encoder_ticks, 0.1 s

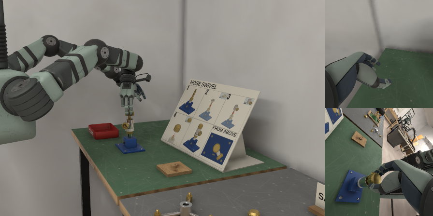R joints 122 -14 8 50 -56 -112 -152, 507 -92 153, 0 0 -100, -68 -74 0, 28, tips 13 18 105, 20 59 106, 5 59 105, -8 36 47. L joints 123 7 28 67 21 -6 29, 733 116 154, 31 -49 -81, -85 -53 0, 33, tips 13 -7 105, 12 -70 105, 5 -36 62, -9 -34 55. Torso joints 696. Base. Camera -289 -1190 442, 65 73 -20, 75 -66 1
3432,1891,2137,2622,1412,772,313,28,13,18,105,20,59,106,5,59,105,-8,36,47,3450,2133,2370,2809,2289,1978,2377,33,13,-7,105,12,-70,105,5,-36,62,-9,-34,55,696,0,0,2048

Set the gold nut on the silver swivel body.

3436,1892,2135,2628,1407,775,317,13,15,38,99,19,48,103,5,50,102,-8,36,47,3450,2133,2370,2809,2289,1978,2377,33,13,-7,105,13,-70,105,5,-36,62,-9,-34,55,696,0,0,2048
